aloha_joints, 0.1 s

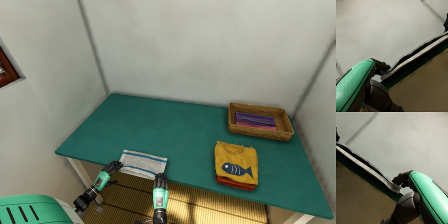R joints 3 23 -12 126 -8 -10 26, 562 -126 774, 81 27 -52, 50 17 85, 96, tips 15 -12 123, 21 98 126, 4 106 125, -13 107 122, -28 105 102. L joints 3 21 -12 126 -10 -10 25, 562 122 772, 81 -26 -52, -50 16 -85, 96, tips 15 12 123, 21 -101 126, 4 -106 125, -12 -107 122, -28 -105 102. Torso joints 106. Base. Camera 146 -350 1651, 74 26 -62, 31 -95 -4
[0.049, 0.365, -0.210, 2.198, -0.168, -0.173, 0.444, 1.00, 0.015, 0.012, 0.123, 0.021, -0.101, 0.126, 0.004, -0.106, 0.125, -0.012, -0.107, 0.122, -0.028, -0.105, 0.102, 0.053, 0.393, -0.204, 2.202, -0.147, -0.176, 0.453, 1.00, 0.015, -0.012, 0.123, 0.021, 0.098, 0.126, 0.004, 0.106, 0.125, -0.013, 0.107, 0.122, -0.028, 0.105, 0.102, 0.106, 0.000, 0.000, 0.000]

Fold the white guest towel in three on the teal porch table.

[0.058, 0.369, -0.215, 2.197, -0.165, -0.187, 0.444, 1.00, 0.015, 0.009, 0.124, 0.021, -0.099, 0.126, 0.004, -0.103, 0.125, -0.012, -0.102, 0.122, -0.028, -0.101, 0.104, 0.067, 0.400, -0.208, 2.199, -0.141, -0.192, 0.455, 0.92, 0.015, -0.008, 0.124, 0.020, 0.088, 0.128, 0.004, 0.102, 0.125, -0.013, 0.103, 0.122, -0.028, 0.102, 0.104, 0.106, 0.000, 0.000, 0.000]
